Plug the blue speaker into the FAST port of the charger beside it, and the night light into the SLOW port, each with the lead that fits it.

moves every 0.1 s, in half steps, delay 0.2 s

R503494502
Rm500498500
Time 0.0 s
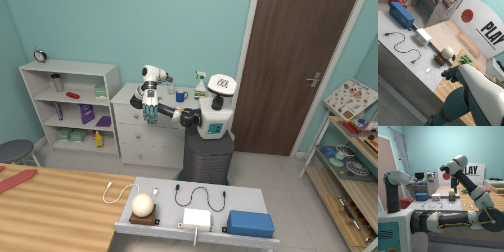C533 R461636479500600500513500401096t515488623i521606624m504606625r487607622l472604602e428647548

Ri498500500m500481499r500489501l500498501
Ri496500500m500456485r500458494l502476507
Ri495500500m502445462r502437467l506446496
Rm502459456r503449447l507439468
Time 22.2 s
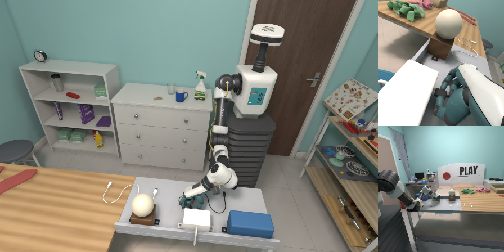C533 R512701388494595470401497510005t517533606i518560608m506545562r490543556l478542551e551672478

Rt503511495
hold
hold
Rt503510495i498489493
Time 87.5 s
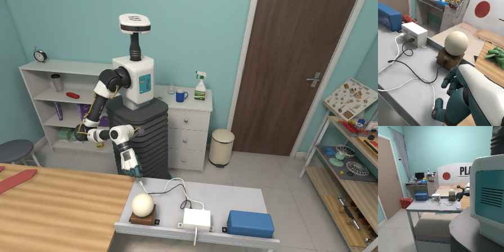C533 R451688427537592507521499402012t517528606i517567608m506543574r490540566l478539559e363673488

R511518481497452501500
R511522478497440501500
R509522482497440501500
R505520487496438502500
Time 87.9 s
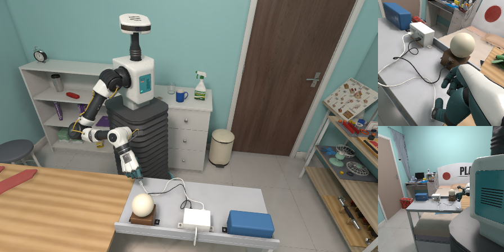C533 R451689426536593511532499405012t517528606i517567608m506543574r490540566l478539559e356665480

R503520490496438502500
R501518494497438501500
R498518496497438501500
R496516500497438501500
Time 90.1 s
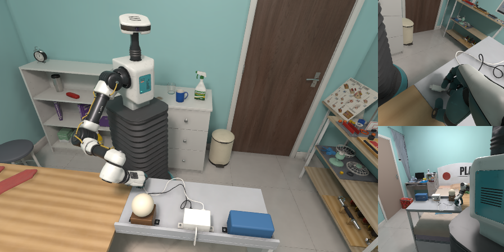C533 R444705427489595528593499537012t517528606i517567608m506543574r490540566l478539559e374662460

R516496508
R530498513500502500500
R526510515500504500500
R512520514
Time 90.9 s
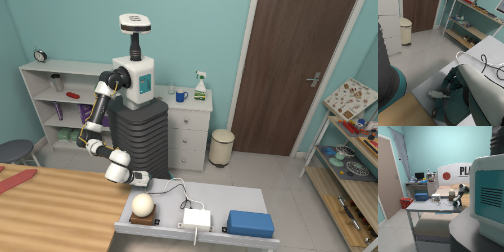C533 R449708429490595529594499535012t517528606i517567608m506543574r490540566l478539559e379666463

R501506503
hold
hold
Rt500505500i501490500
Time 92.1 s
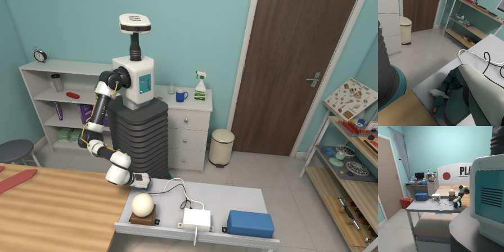C533 R449711430490595529594499535003t519532606i519557607m507544573r490540565l479539558e379667464

R498472499500520500500t501521487i505479486m500500497r500500497l501500498
R497460498500534500500t500519488i504481487m500500497r500500497l500500498
R497460498501546498500t499514491i503484489m500500497r500500497l500500498
R497470493504554498500t498510494i502488493m500500497l500500498
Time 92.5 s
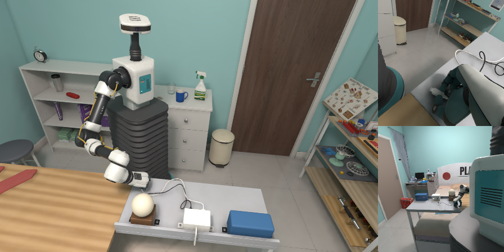C533 R449709429492595529596499529002t520533607i519556609m507544569r490540562l479540556e376665464

R498476492504558498500t498505496i501492495m500500497r500501497l500501498
R497482489504562498500t498501498i498495497m500500497l500501498
R497484489504564498500t500502498m500500497r500501498l500501498
R497486489504564498500t500501499i500495497m500501499r500502499l500501499
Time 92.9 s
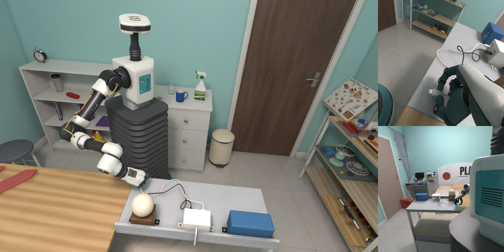C533 R448703428505595532599498488001t518534606i521557609m507544565r490540558l479540553e360656462

R498484492502562497500t501503498i502493496
R500484493502562497500t501504497m500501500
R501484491504564498500t500503498i501493496
R501486491504562498500t500504498r499501499
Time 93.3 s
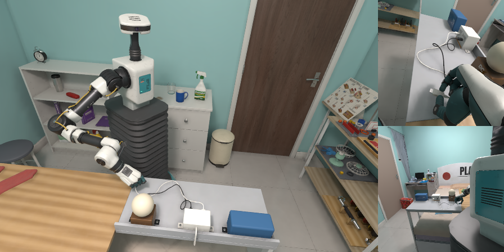C533 R448700425519594529587498451002t518533606i519557609m507544564r490542557l478541551e349646464

R499486490503562499500t500505497i501492495
R499486490503562499500i502491495m500500499
R501484491503558499500t501506496i502490494
R501488494501544498500
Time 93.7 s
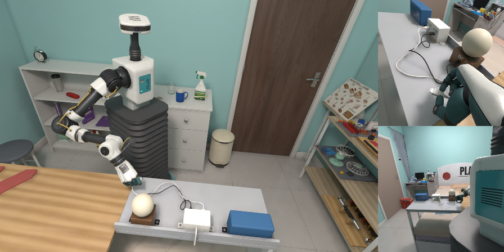C533 R448697423532593518553498415002t518534606i519557609m507545563r490543556l478541551e347652472

R502494497500522500500
Rt500505497i501492495
Rt500502498i501494496
Ri501495497m500500501
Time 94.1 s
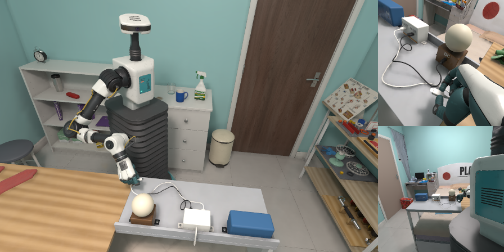C533 R448696421537592510529499404002t519533606i519557609m507545562r489543556l478541551e354664481

Rt499501499m500500502r500500501
Ri501494497l501500501
Rt499502499
R504498500t500502498
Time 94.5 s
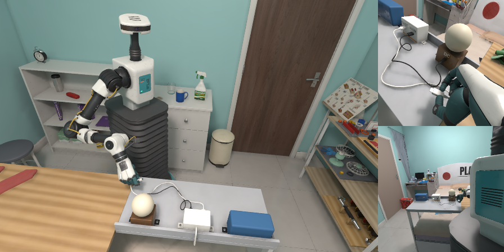C533 R448696421537592510530499404003t518533606i519557609m507545564r490543557l478541551e354664481

Rm500500499r500500499
Rl500500499
hold
hold
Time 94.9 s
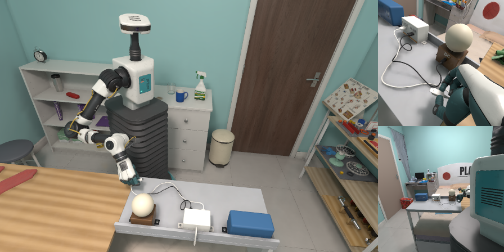C533 R448696421537592510530499405003t518533606i519557609m507545564r490543557l479541552e355665481

B501501499
B503504498
B505508495
B508513492
R505496503 B512517489
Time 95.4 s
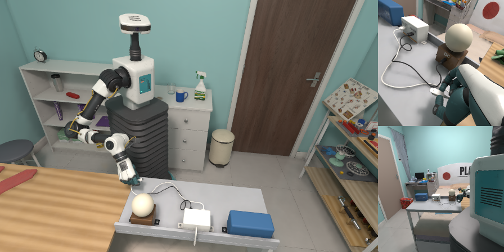C533 R448696421537592510529499404003t518533606i519557609m507545563r490543556l478541551e355665481

B515521487
B518525484
B521530481
B524533478
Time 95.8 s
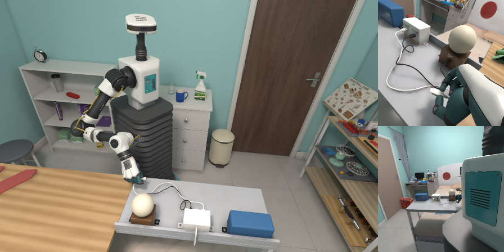C533 R453696423537592509526499403003t518533606i519557609m507545563r490543556l478541551e361665486

B526536477
B528540475
B531543472
B533546470
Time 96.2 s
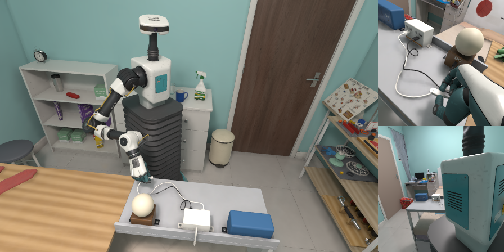C533 R462696425538592507520499402003t519533606i519557609m507545563r490543556l478541551e374665493

B536549468
B537551467
B540554465
B541556464
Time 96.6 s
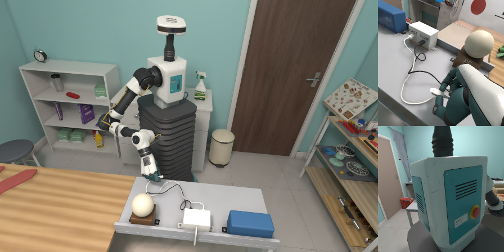C533 R473696427538592504512499401003t519533606i519557609m507545563r490543556l478541551e392665503

B542557463
B543559462
B544560461
B545560461
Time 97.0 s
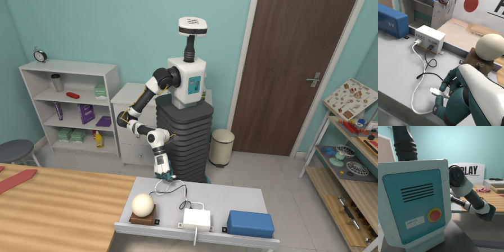C533 R490696429538592499500499400003t519533606i519557609m507545563r490543556l478541551e415665513

B546561460
B546562459
B544561460
B544561461
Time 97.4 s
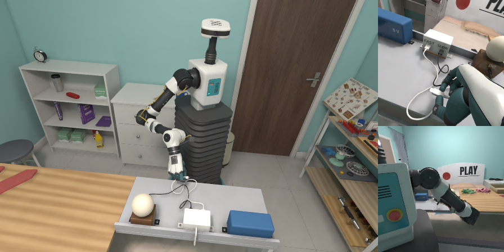C533 R507696428538592495488499401003t519533606i519557609m507545563r490543556l478541551e442665520

B544560461
B544560461
B543558462
B542557463
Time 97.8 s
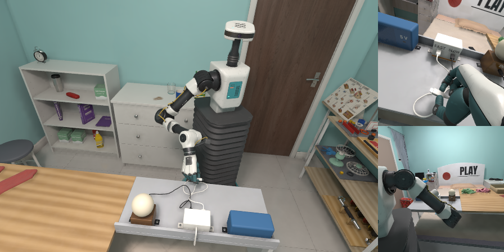C533 R524696426537592490477499403003t519533606i519557609m507545563r490543556l478541551e470664525

B540554465
B538552466
B537550467
B535548469
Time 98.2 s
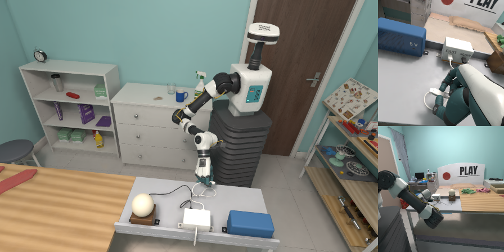C533 R539696422535592486466499406003t519533606i519557609m507545563r490543556l478541551e497664526

B532545471
B531543473
B528539475
B525535477
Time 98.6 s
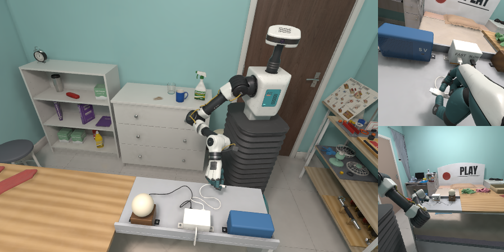C533 R551696417534592483458499409003t519533606i519557609m507545563r490543556l478541551e519664525

B523532479
B520528482
B517524485
B514520487
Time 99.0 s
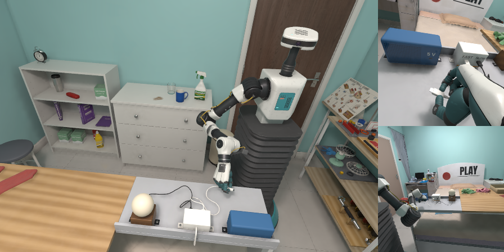C533 R559696413533592481452499412003t519533606i519557609m507545563r490543556l478541551e536664523

B511516490
B508512492
B505507495
hold
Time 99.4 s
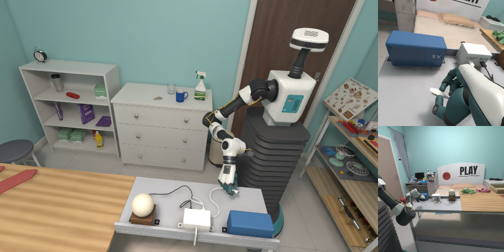C533 R564696410532593480449499414003t519533606i519557609m507545563r490543556l478541551e545664521

hold
Rt499502499i501493496
hold
hold
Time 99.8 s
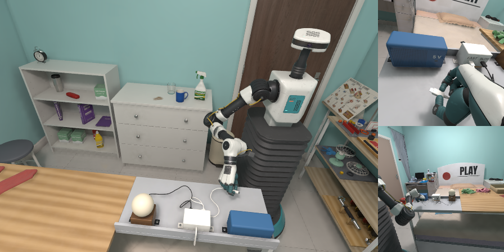C533 R564696410532592480448499414003t519533606i519557609m507545563r490543556l478541551e547664520

hold
hold
hold
hold
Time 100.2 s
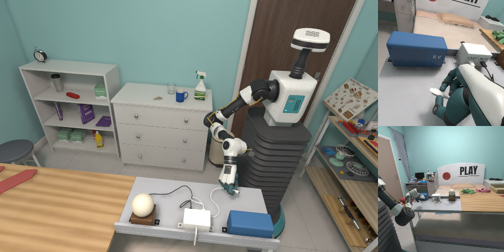C533 R565696410532592480448499414003t518533607i518557609m507545563r490543556l478541551e547665520

R501502494498524499500
R500504488495550497500
R502506485495564497500l500500501
R500506484495564497500t499503498
R500508484495564497500t499504498i502492495l501500500
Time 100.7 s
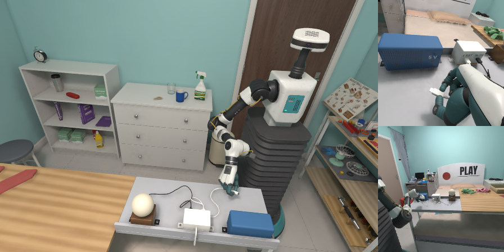C533 R564696409529592473435498424003t518533607i518557609m507545563r490543556l478541551e558673519

R499508483495564497500t499505497i502491494l501500499
R499508483495566497500t500506497i502490494
R500506484495564497500t500507496m500500499
R502506485495560497500i502489493
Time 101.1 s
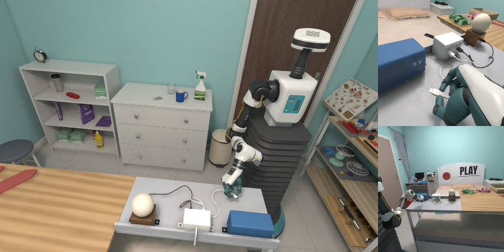C533 R563698405516590459408499460003t518533607i519557608m507545563r490543556l478541551e585685510

R501504487497554498500t500505497i501491494
R501502491497534501500i501492495
Rt499502499i501494497
Rm500500501
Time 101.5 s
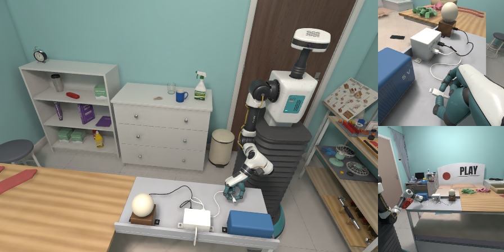C533 R562700402499588453400500502003t518533607i518557608m507545563r490543556l478541551e600686498

Rl500500501
Rt500502498
hold
hold
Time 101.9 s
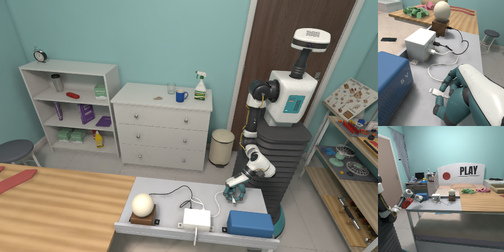C533 R562700401496588452400500508003t518533607i518557609m507545563r490543556l478541551e602686497

hold
R501498503
hold
hold
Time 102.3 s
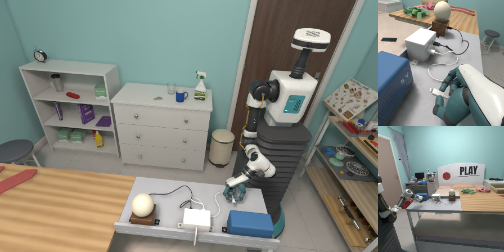C533 R562700401496588452400500508003t518533607i518557609m507545563r490543556l478541552e602686497

hold
R498498480512498500500
R496500460523498500500
R494500448525498501500i501494496m500500501r500500501
R495500450521498501500
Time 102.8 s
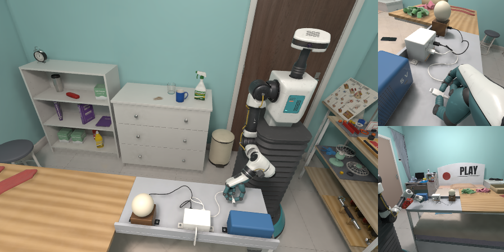C533 R561700400496589454400500507003t518533607i518557609m507545563r490543556l478541552e601685495

R496498456513498501500
R499496467
R501496482
hold
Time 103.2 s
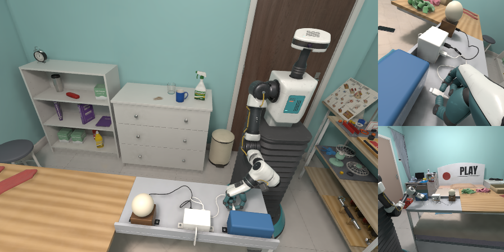C533 R560701390497595468400498506003t518533607i518557608m507545564r490543557l478541552e600681480

hold
hold
Rm500500499r500500499l500500499
R502496501
R501498498
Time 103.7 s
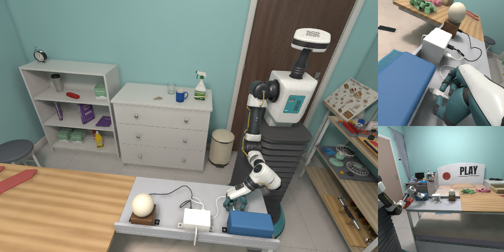C533 R560701388496595468400498506003t518533607i518557608m507545564r490543557l478541552e600681477

R501498494
R502498492
R501496494
R501496494500502500500
hold
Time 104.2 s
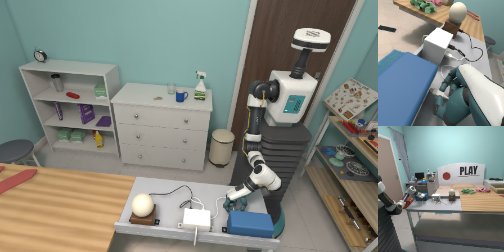C533 R560702387496595469400498506003t518533607i518557608m507545563r490543556l478541551e600680477

R502496497500502500500t499503498i501493496
R502496497t500504497i502492495
R502496497t500506497i502491495
Rt501507496i502490494
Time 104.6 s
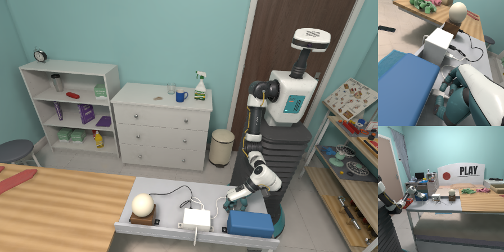C533 R560701386496595469400498507003t518533607i518557608m507545563r490543556l478541551e600680475

Rt501508496i502489494
Rt501509495i502488493m500500499r500501499
hold
hold
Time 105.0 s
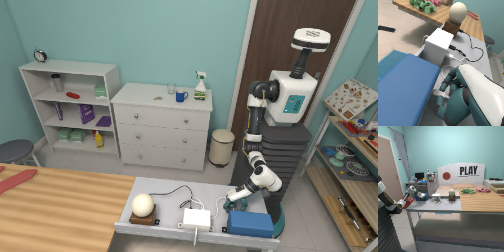C533 R560701386496595469400498507002t517533606i519557608m507545563r490543556l478541551e600680475

Rt502507496i500489493
hold
hold
hold
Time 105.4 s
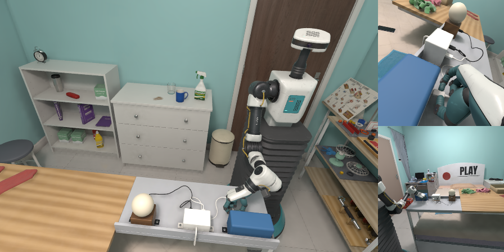C533 R560701386496595469400498507002t517534606i521557609m507545562r490543556l478541551e600680475

Rt502506497
Rt503512493i500484489m500500501r500499501l501500501
R505496496500502500500t504521486i502477481m500500502
R503496495t505525483i504474477m500500501
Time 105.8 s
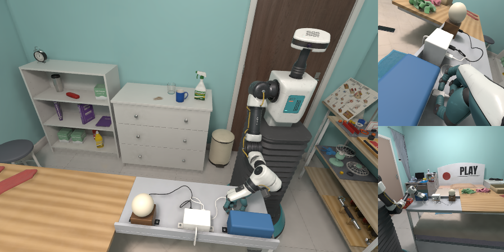C533 R559701386496595469400498507002t518534606i522557609m507545562r490543556l478541551e600680475

R501496494499504502500t505527481i507472477
R500496493m500500499r500501499l500500499
R500496493500504500500t504528480
R500496493
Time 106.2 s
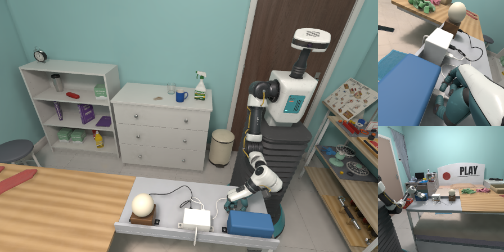C533 R560701385495595469400498509002t518534607i518557608m507545564r490542557l478541552e600679474

R501496491
R501496491500502500500
R501496491498504499500
R501498491
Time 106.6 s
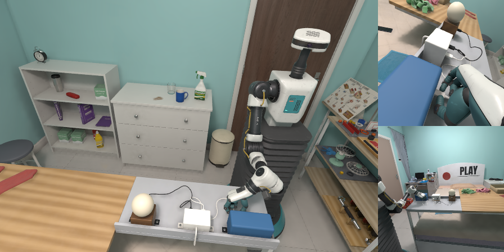C533 R560701384495595469401498511002t517534607i518557609m507545563r490543556l478541551e601679473

R501498491499502502500
hold
hold
R502496497500496500500t505523485i506476482
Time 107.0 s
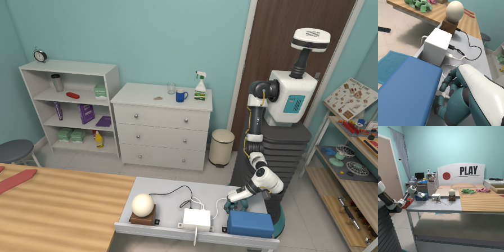C533 R560701384494595469401498513002t516534607i518557609m507545563r490543556l478541551e601678472

R502496501500494500500t502509495i502489494
R502496501500492500500t500499500i500501500
R502496501500494500500t500497500i500503500
R502496501500494500500t500495501i500505500
